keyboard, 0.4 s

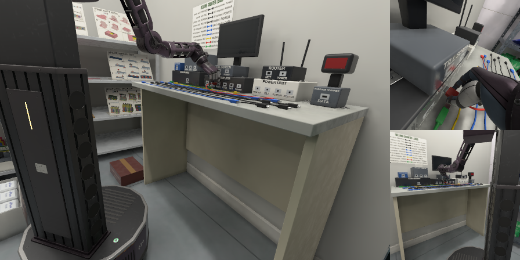R 113 50 1005, 29 92 27, 68 0 -73, 6, tips 12 29 105, 13 57 106, 6 38 52, -9 36 47, -18 35 43. Base. Camera 939, 2 31 95, 100 -6 0

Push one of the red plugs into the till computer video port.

> a10 f1 s7 q2 x6 thumb -1 -3 1 index -1 2 0
